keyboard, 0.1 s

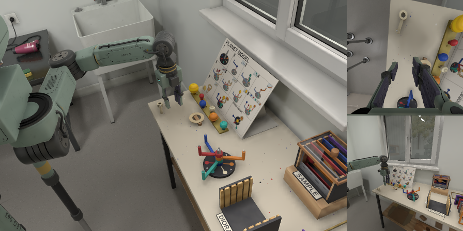R -81 690 857, 1 100 0, 87 -1 49, 36. Base. Camera 801, -8 66 74, 99 11 0

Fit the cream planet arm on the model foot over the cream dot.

> a12 f4 w19 e4
